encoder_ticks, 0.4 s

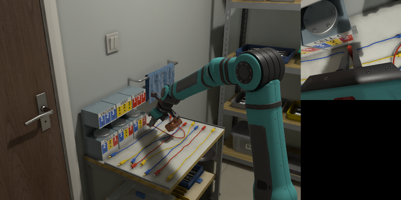R joints 9 11 110 26 31 137, 822 -67 55, 52 14 -84, 26 -97 -1, 12. Base. Camera -283 763 769, 74 -55 -39, -61 -79 -2
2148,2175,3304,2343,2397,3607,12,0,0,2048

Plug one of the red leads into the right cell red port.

2141,2185,3291,2331,2394,3624,0,0,0,2048
